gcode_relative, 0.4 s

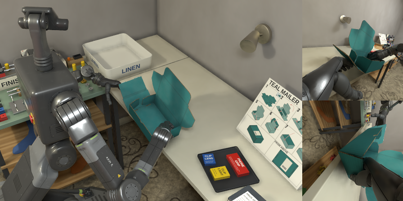R 475 -153 782, 71 2 -70, -2 100 0, 3, tips 14 53 122, 20 72 124, 3 70 124, -12 67 120, -27 72 109. L 357 167 853, -5 -76 -64, -93 27 -24, 80, tips 15 1 124, 20 -93 125, 4 -95 125, -12 -95 121, -27 -92 108. Base. Camera -191 -1135 1894, 39 69 -60, 86 -51 -2

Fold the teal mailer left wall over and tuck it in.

T1 G91 G1 X0.4 Y-0.5 Z-1.3 A0.0 B0.0 C0.0 S0.0
T1 M100 (ring) -0.7 5.5 1.4
T1 M100 (little) -0.1 -2.6 0.0
T2 G91 G1 X-0.5 Y-41.9 Z-1.2 A10.1 B-10.4 C4.3 S79.7
T2 M100 (index) 0.9 0.0 0.1
